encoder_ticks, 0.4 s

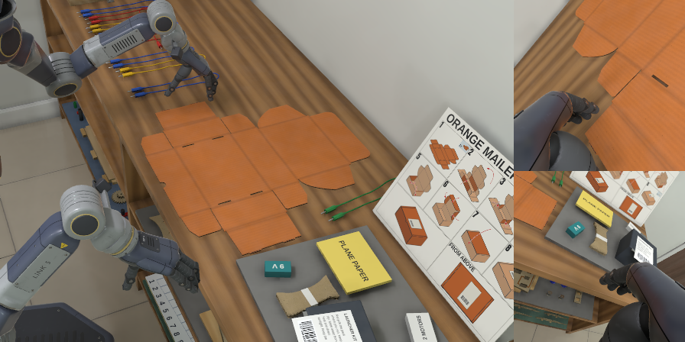R joints 87 37 -65 129 42 -98 9, 384 -309 941, 0 0 -100, 100 0 0, 96, tips 15 -12 123, 21 106 124, 4 106 125, -13 107 122, -28 104 102. L joints 55 46 -45 85 33 -92 1, 514 382 872, -24 -1 -97, -97 -8 23, 96, tips 15 12 123, 21 -106 124, 4 -106 125, -13 -107 122, -28 -104 102. Torso joints 555. Base. Camera 368 -1141 1925, 17 74 -65, 98 -18 4
3035,2465,1310,3516,2526,931,2149,96,15,-12,123,21,106,124,4,106,125,-13,107,122,-28,104,102,2674,2568,1532,3011,2426,998,2059,96,15,12,123,21,-106,124,4,-106,125,-13,-107,122,-28,-104,102,555,0,0,2048

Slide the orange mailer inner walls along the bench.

3035,2464,1309,3516,2525,932,2148,96,15,-12,123,21,106,124,4,106,125,-13,107,122,-28,104,102,2701,2570,1511,3003,2444,995,2059,96,15,12,123,21,-106,124,4,-106,125,-13,-107,122,-28,-104,102,555,0,0,2048
